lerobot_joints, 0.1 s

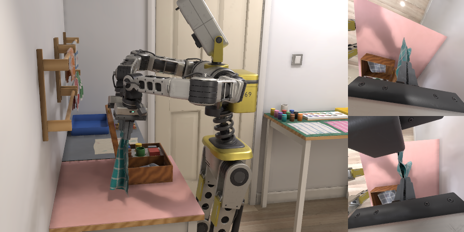R joints 102 2 -98 78 101 -72 -22, 450 106 295, 8 21 -97, 99 12 10, 2. L joints 103 54 -100 110 97 -77 -28, 440 195 288, 12 -15 -98, 99 12 10, 2. Torso joints 487. Base. Camera 572 1535 716, -22 -94 -25, -98 22 2
{"right_j1.pos": 101.5, "right_j2.pos": 1.5, "right_j3.pos": -97.7, "right_j4.pos": 78.4, "right_j5.pos": 101.4, "right_j6.pos": -72.5, "right_j7.pos": -21.5, "right_grip.pos": 2, "left_j1.pos": 103.2, "left_j2.pos": 54.3, "left_j3.pos": -100.2, "left_j4.pos": 110.4, "left_j5.pos": 96.9, "left_j6.pos": -76.7, "left_j7.pos": -28.2, "left_grip.pos": 2, "t1.pos": 486.5, "forward.pos": 0.0, "left.pos": 0.0, "turn_left.pos": 0.0}

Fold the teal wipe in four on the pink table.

{"right_j1.pos": 101.5, "right_j2.pos": 1.5, "right_j3.pos": -97.6, "right_j4.pos": 78.3, "right_j5.pos": 101.4, "right_j6.pos": -72.5, "right_j7.pos": -21.5, "right_grip.pos": 4, "left_j1.pos": 103.2, "left_j2.pos": 54.3, "left_j3.pos": -100.2, "left_j4.pos": 110.4, "left_j5.pos": 96.8, "left_j6.pos": -76.7, "left_j7.pos": -28.2, "left_grip.pos": 0, "t1.pos": 486.6, "forward.pos": -0.2, "left.pos": -0.1, "turn_left.pos": 0.0}
